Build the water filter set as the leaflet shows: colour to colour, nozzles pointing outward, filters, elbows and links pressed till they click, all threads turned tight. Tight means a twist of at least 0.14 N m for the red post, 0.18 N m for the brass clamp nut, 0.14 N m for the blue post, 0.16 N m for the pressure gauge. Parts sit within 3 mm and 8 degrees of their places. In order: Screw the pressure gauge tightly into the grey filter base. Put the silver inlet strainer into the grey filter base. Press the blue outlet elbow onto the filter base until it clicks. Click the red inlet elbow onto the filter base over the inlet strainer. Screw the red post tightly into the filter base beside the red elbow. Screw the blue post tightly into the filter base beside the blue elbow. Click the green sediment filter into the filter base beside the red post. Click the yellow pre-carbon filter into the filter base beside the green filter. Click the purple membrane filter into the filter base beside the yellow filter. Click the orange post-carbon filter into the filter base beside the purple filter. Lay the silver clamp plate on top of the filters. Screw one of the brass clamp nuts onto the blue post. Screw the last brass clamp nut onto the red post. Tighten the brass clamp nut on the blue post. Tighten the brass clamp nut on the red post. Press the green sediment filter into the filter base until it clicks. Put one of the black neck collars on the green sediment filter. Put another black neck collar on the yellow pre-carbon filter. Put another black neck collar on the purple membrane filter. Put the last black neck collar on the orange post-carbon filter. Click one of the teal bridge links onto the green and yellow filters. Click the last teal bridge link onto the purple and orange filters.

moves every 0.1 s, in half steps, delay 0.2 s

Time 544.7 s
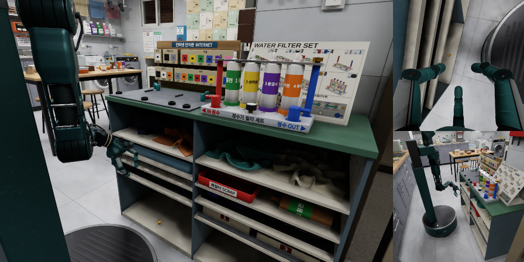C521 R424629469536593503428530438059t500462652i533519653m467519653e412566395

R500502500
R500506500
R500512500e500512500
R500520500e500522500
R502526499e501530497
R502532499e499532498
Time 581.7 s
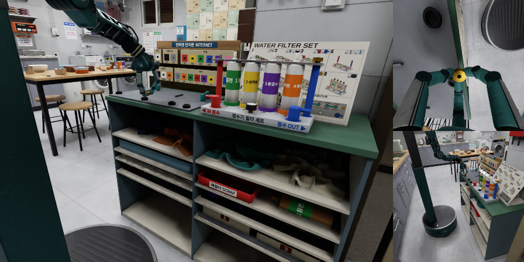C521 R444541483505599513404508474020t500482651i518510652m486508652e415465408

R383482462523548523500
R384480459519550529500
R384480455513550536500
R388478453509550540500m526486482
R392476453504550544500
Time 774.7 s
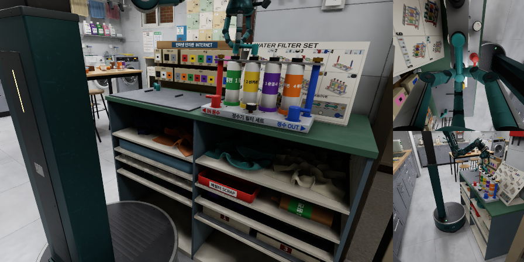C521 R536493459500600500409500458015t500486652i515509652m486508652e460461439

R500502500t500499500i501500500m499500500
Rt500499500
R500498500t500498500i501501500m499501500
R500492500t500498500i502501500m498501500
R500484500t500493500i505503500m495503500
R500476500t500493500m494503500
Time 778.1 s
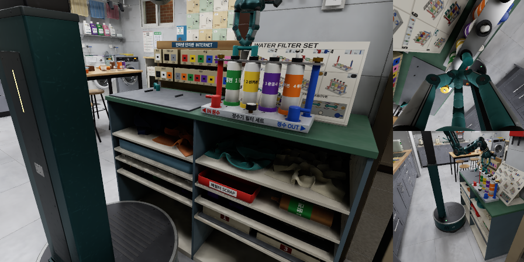C521 R543491454500600500445500416000t500493653i506503652m493504652e472455436

Rt500504498
R496522501
Ri496497498
R496520501501500504500t500503498
hold
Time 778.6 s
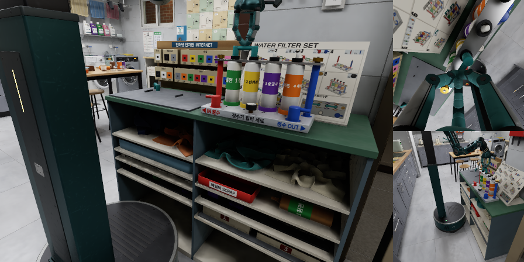C521 R543491454500600500445500416000t500493653i506504652m493504652e471455436

R497514502i496498498
R497510502499500503500t500503498
R498504501
R498500501500500500500
R498496501
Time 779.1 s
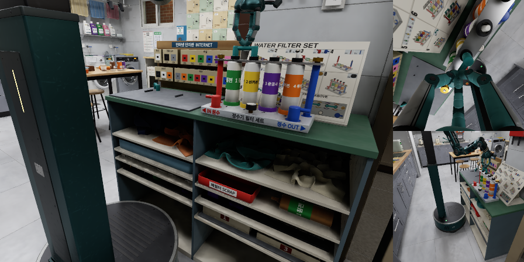C521 R543491454500600500445500416000t500492652i507504652m493504652e472455436

R498490501
R500484500
R500484500
R502490499
hold
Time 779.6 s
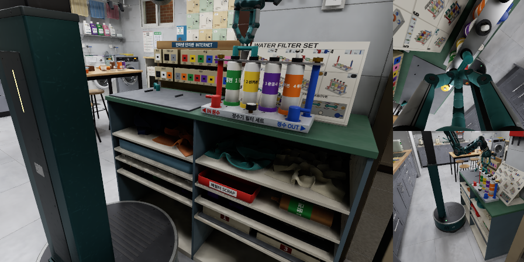C521 R543489455500600500445500416000t500492652i507504652m493504652e472455436

hold
hold
R491488508500496500500t500500498i498499498m502499498
R480480520500488500500t500491500i507504500m495503500
R457486543500474500500t500481501i517510501m487508501
R437500564500462500500t500480501i519511501m484509501
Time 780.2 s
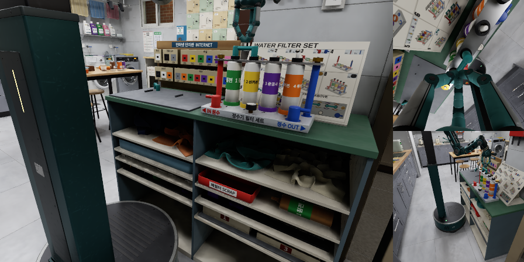C521 R542487455500600500446500416000t500492652i507504652m493504652e472455436

R419510580500450500500i513508500
R412514587500444500500t500495500i506503500
R408516590501442502500i501501500
R411516590501442502500t500501500
R411518590501442502500
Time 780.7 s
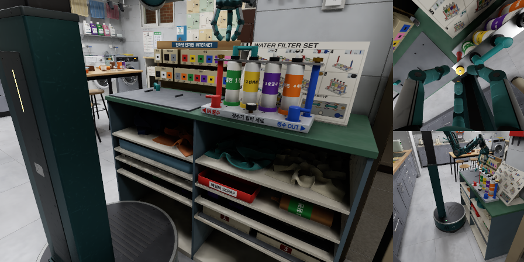C521 R526487472501600499480500402040t500471652i525515653m477513653e464459441

R412518592501442502500i499499500
R412516592501442502500t500501500
R412514592501442502500
R410514593501442502500t500501500
R412514592501444502500
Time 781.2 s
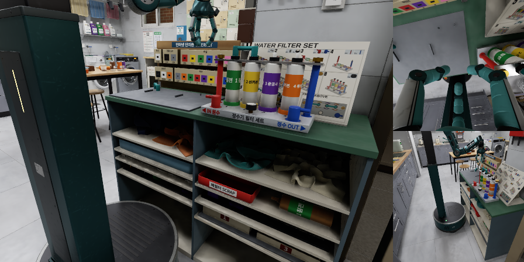C521 R502491496500600500532500405040t500472653i525514653m476514653e456461449

R412512592501444502500
R412512592501444502500
R413510594503444501500
R413510594503446501500
R413508594501446502500
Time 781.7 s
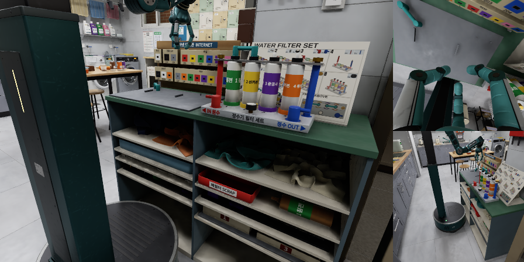C521 R479495520500600499575500434039t500473652i524514653m476514653e452459461

R415508592500448500500
R424506584500454500500
R435506572501460502500
R454508550501470502500
R472512530503480501500
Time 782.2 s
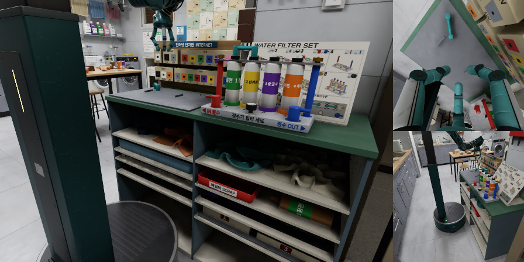C521 R457497544501600499597499476039t500473652i524514653m476514653e449450480

R487508513503490501500
hold
hold
hold
R500502500
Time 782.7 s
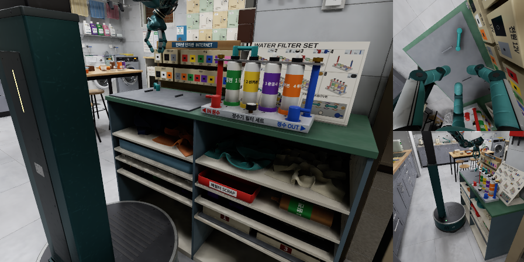C521 R449499552500600500600500492039t500473652i524514653m476514653e447445487

R500508500e500508500
R500522500e500520500
R502536499e500534500
R502548499e500542500
R500552500e500544500
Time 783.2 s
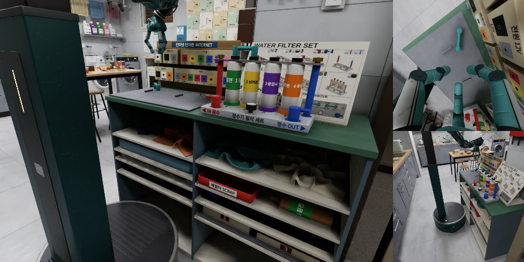C521 R449501552500600500600500492039t500473652i524514653m476514653e447447487

R500548500e500542500
R500542500e500540500
R500538500e500540500
R500540500e500540500
R500540500e500540500
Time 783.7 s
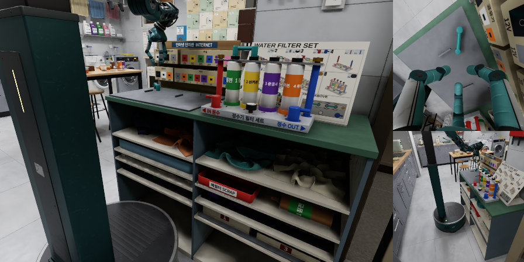C521 R449514552500600500600500492039t500473652i524514653m476514653e447458487

R500538500e500540500
R500536500e500540500
R500538500e500540500
R500534500e500540500
R500522500e501536502
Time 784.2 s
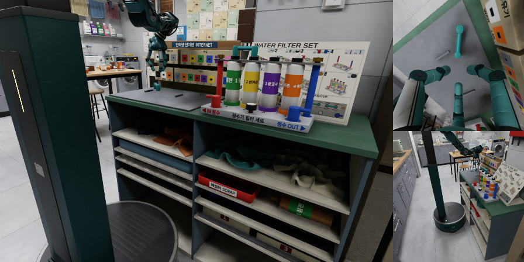C521 R449524552500600500600500492039t500473652i524514653m476514653e447468487

R500508500
hold
hold
hold
hold
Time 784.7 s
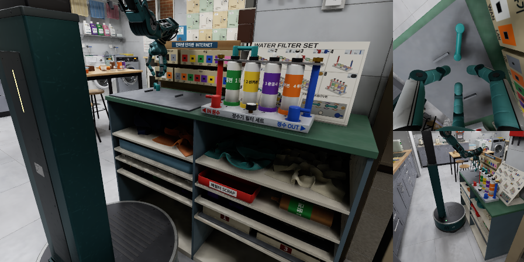C521 R449529552500600500600500492039t500473652i524514653m476514653e447475487

R498500501
R496500505500504500500
R490512514500508500500
R486528522500510500500
R488532518500510500500
R495526511500508500500
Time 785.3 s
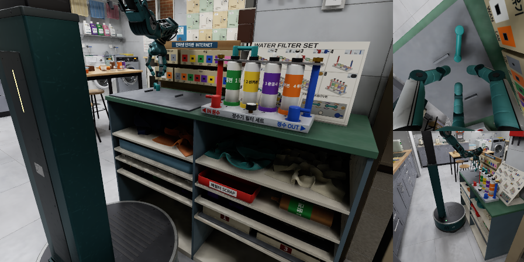C521 R449530553500600500599500489039t500473652i524514653m476514653e447474488

hold
R501504502
R500500500
hold
hold
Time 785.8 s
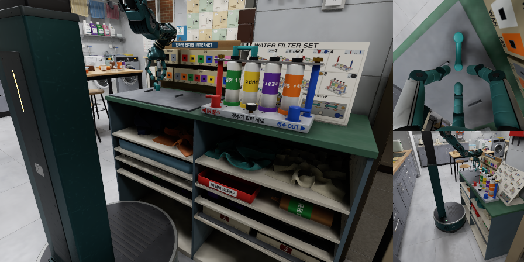C521 R447535556500600500599500484039t500473652i524514653m476514653e446473489

hold
hold
R500518500
R499536503
R499542503
R498538501t500503500i497498500m503498500
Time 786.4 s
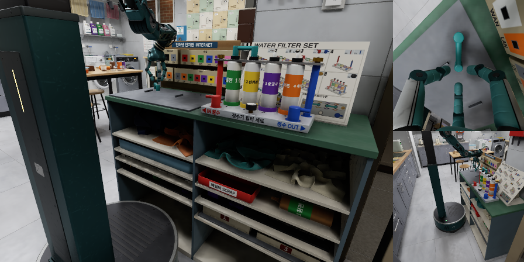C521 R447537555500600500599500484039t500473652i524514653m476514653e446473489

R500530500t500505500i495497500m505497500
R500518500t500505500
R500508500t500505500i495497500m505497500
Rt500505500i495497500m505497500
Rt500505500i495497500m505497500
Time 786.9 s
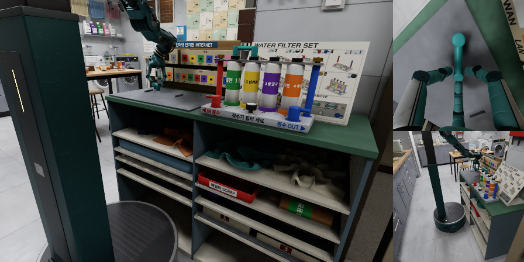C521 R447545556500600500599500484029t500478652i520511653m481511653e447471492

Rt500505500i495497500m505497500
Rt500505500i495497500m505497500
Rt500504498i494497497m506497497
Rt500511494i485491491m515491491
Rt500517490i477487484m523487484
Rt500519489i476486483m524486483
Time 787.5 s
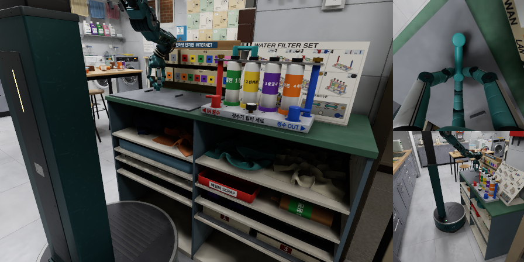C521 R447545556500600500599500484018t500483653i515509654m485508654e446471491

Rt500518490
R500498500
R500486500m523487484
R505472497
R521462481500508500500
R539460462500518500500
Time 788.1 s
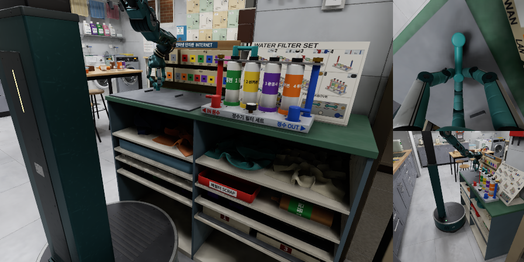C521 R447544556500600500599500484015t500484652i514508652m487508652e446471491

R561460440500532500500
R577458428500544500500
R585458422498552501500
R588460423498556501500
R592460425500558500500
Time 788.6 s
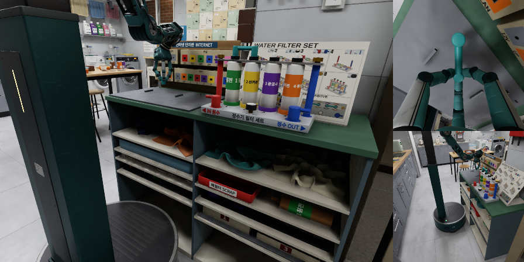C521 R459534545500600501593500464015t500484652i514508652m487508652e449481477

R593460426499560498500
R595460430497560499500
R596460431497562499500
R598458435499562498500
R601458438499562498500
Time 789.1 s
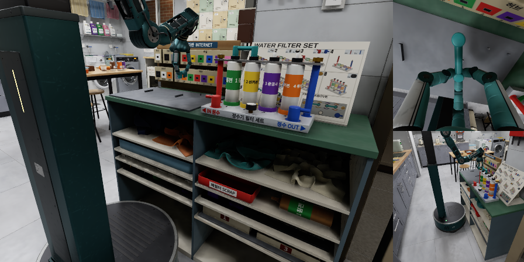C521 R482523525500600501562501422015t500484652i514508652m487508652e454487463

R602458440499562498500
R601458438500562500500
R599460436500562500500
R599458436499560498500
R596460434499560498500
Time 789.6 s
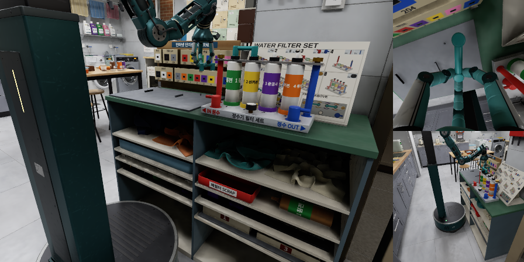C521 R509512508499600501510501400015t500484652i514508652m487508652e463486457

R594460433499558498500
R593460426499556498500
R588462420499554498500
R581464413499550498500
R575466407499546498500
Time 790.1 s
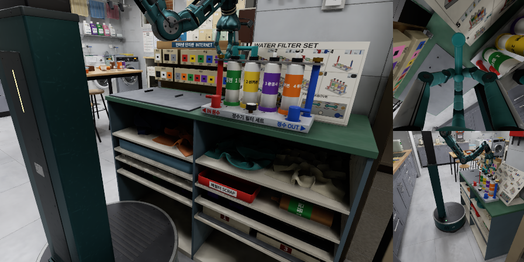C521 R534501491500600501457500410015t500484652i514508652m487508652e476480453

R567466403500544500500
R561470397500540500500
R556472393499536498500
R551474392497532499500
R543478402498526501500
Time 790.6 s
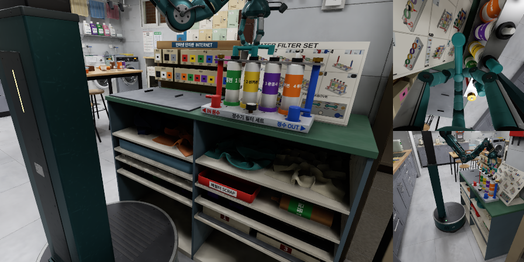C521 R553493466500600501424500435015t500484652i514508652m487508652e487473444

R533484416500520500500
R522494440499514498500
R515502461499508498500
R508502483
hold
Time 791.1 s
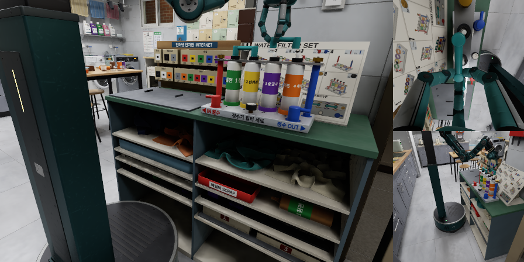C521 R564488442500600501411500454015t500484652i514508652m487508652e494467433

hold
hold
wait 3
R500510500501502502500
R497518499503502505500
R497518499
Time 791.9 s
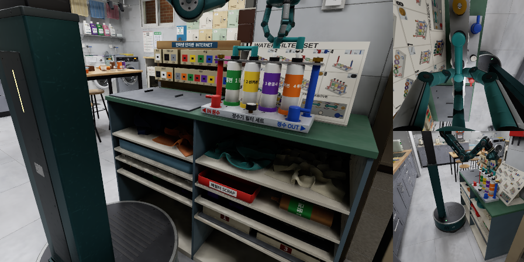C521 R565488440500600500411500455015t500484652i514508652m487508652e494467432

R500514500
R500514500
R500516500
R500514500
R498512501t500513493i482489488m518490489
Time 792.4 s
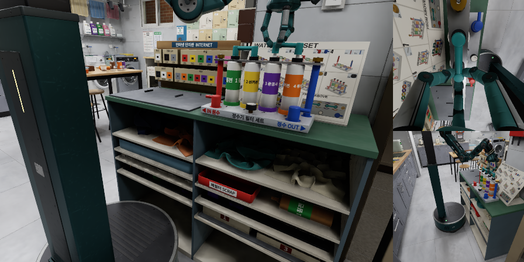C521 R564493440498600502410499456015t500484652i514508652m487508652e493468432

Rt500504498i493496497m506496497
Rt500499500i501500500m499500500
Rt500499500
Rt500499500i501501500m499501500
R500494500t500498500i502501500m498501500
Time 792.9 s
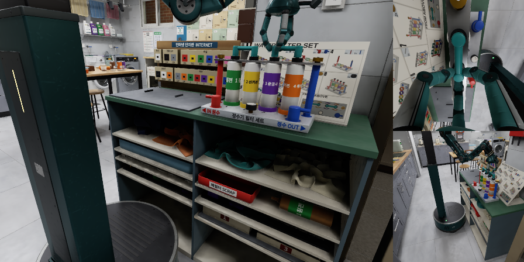C521 R564495440498600502410499456019t500482652i516509653m485509653e492469432

R500486500t500494500i505503500m494503500
R500476500t500494500i505503500
R502472499500498500500t500499500i501501500m499501500
R506478498500486500500
R511488495499472498500i497498500m503498500
R518496491499464498500t500504501i495497500m505497500
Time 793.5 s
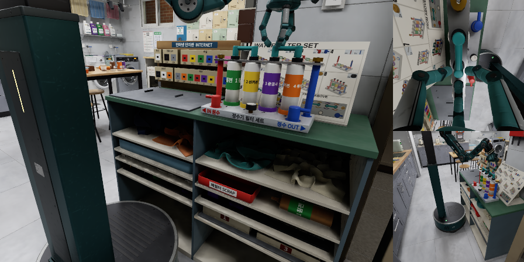C521 R564491440498600502411499455030t500477652i520512653m480511653e494467432

R523498487501464497500t500504501i495497500m505497500
R524500486501464497500t500505500i495497500m505497500
R523500487499464498500t500506500i495497500m505497500
R519500490499464498500t500506500i495497500m505497500
R514500493499466498500t500506500i495497500m505497500
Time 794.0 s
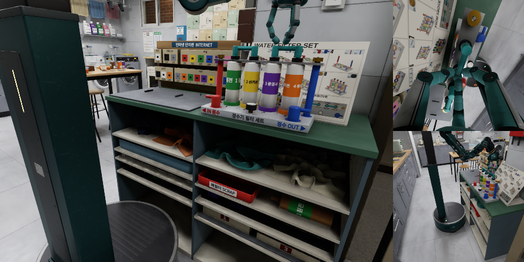C521 R569489437499600501427500431017t500482653i515508653m486508653e498462429

R507500496499478498500t500506499i495497499m506497499
Rt500506499i495497499m506497499
Rt500505500i495497500
Rt500502499i496498498m504498498
Rt500504498i494497497m507496497
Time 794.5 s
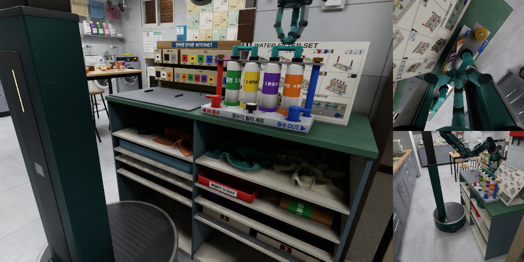C521 R572489435500600500445500416001t500491652i508505653m493504653e502456427

Rt500505497i494496496
Rt500505498m507496497
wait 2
R498502501
R498508501
R500514500501500502500
R500516500
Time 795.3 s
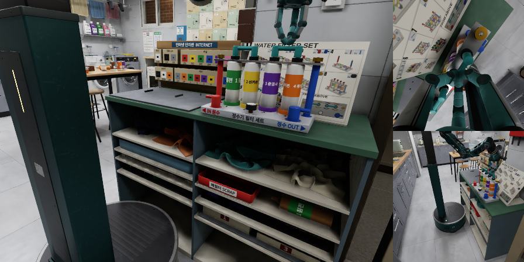C521 R572490436500600500445500416000t500492653i507504653m494504654e502457427

R497520499
R497524499499500503500m505497497
R500526500
R498528501t500504498
hold
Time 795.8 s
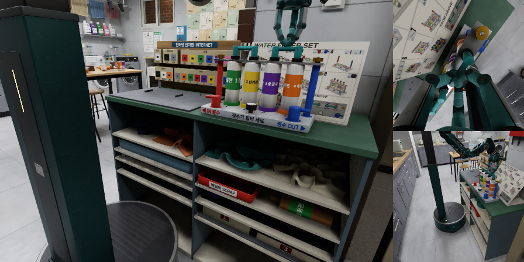C521 R572491435500600500445500416000t500492653i507504653m494503653e501457426

Ri495497498
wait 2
R500520500t500503498m504497498
R500514500
R500508500501500502500
R500502500i496497498
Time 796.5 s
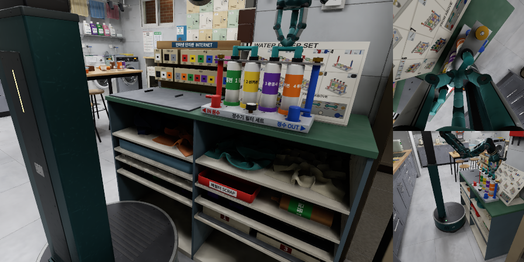C521 R572491436500600500445500416000t500492653i507504652m494503652e501457427

R500496500
R500490500500500500500t500503498
R500484500
R500484500
R500490500
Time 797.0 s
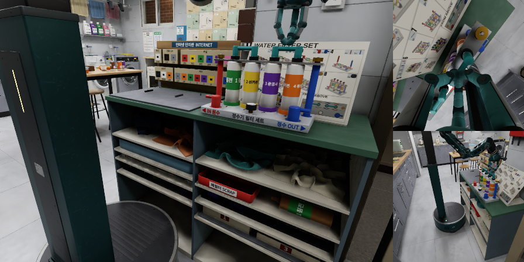C521 R572490436499600500445500416000t500492652i507504653m494504653e502457426

hold
Rm504498497
hold
R500498500i497498498
R496484501t500491501i507504500m493504501
R487470499501500497500t500469503i527515502m473516503
R462464497500500493500t500460501i539522501m461523501
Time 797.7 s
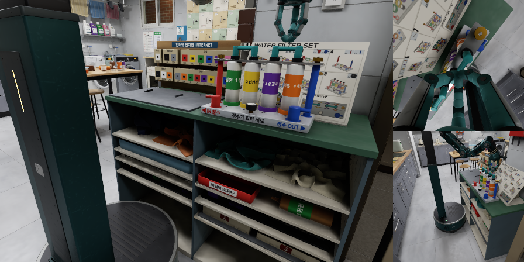C521 R572488436500600500445500416000t500492652i507504653m493504652e502456426

R436466494500500486500t500465499i533519500m466519499
R418464496501500476500i519511498
R411462499501502468500
R415462501501500466500m498501499
R427464503501500466500
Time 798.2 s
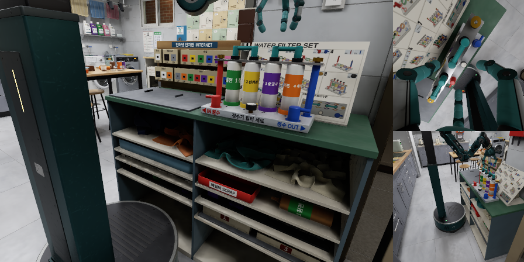C521 R561479435511599500446506416087t500448653i544526654m455526653e495465426

R446476502500500471500
R467492500499500481500t500501500
R484502501499498491500i499500500m501500500
R496502501
R500500500500500500500
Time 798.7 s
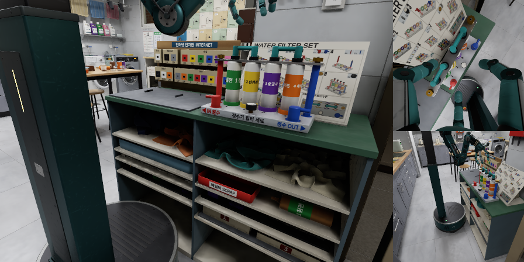C521 R545472435538593501449521417092t500446653i547527653m453527653e481479425

hold
hold
hold
hold
hold
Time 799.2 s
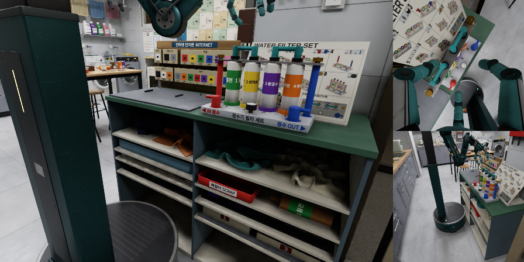C521 R545472435539592501450522416091t500447653i546527653m454527653e480479425

hold
hold
hold
hold
hold
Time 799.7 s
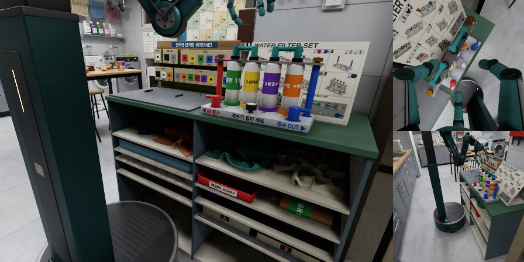C521 R545472435539592501450522416091t500447653i546527653m454527653e480479425

done
